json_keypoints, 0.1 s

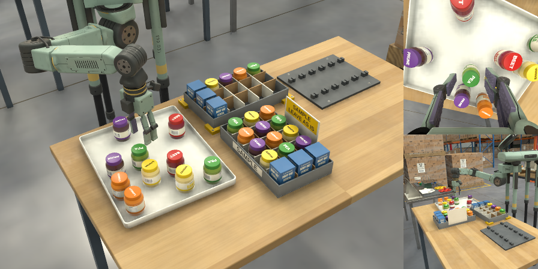R 701 60 123, 0 1 -100, 75 66 0, 60. Base. Camera 1828 131 1009, -77 7 -63, 13 99 -4
{"arm": {"points": [701.5, 59.2, 242.8, 671.4, 33.7, 122.7, 731.5, 86.0, 123.0]}, "base": [0.0, 0.0, 0.000]}

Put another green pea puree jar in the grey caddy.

{"arm": {"points": [714.8, 44.7, 243.4, 685.4, 18.7, 123.2, 745.5, 71.1, 123.6]}, "base": [0.1, 0.0, 0.000]}
